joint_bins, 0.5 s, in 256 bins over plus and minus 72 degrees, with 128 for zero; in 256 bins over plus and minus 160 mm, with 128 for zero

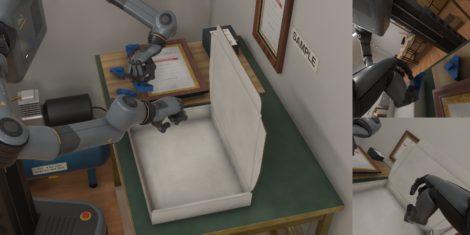R joints 45 77 -78 118 -7 -15 81, 546 -108 1032, 30 24 -92, 70 61 38, 14, tips 18 25 107, 26 67 109, 6 44 74, -13 41 67. L joints 23 60 -44 89 -61 80 46, 413 154 960, 11 -45 -89, 76 62 -22, 6, tips 16 -30 108, 25 -60 109, 6 -45 64, -13 -42 57. Torso joints 779. Camera 652 -1254 2077, -7 74 -67, 100 9 0

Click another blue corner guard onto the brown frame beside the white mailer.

128 128 128 128 128 128 128 40 128 128 128 128 128 128 128 128 128 128 128 128 141 122 118 123 113 133 128 0 129 127 128 128 128 128 128 128 128 128 127 127 128
